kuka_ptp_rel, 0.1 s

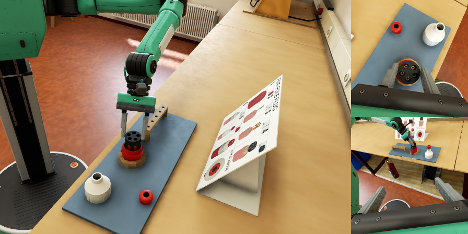R joints 18 71 16 140 -60 70 -12, 371 -232 366, 27 80 -54, 94 -34 -4, 110. L joints 103 63 -117 112 -101 45 21, 610 298 122, 42 -27 -86, -53 -85 0, 49. Torso joints 770. Camera 1153 49 652, -65 47 -60, 50 86 13

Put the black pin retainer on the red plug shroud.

L: PTP_REL {A1 -0.39, A2 -0.11, A3 -0.04, A4 -0.18, A5 -0.30, A6 -0.32, A7 0.08}
L: GRIP(39.3)
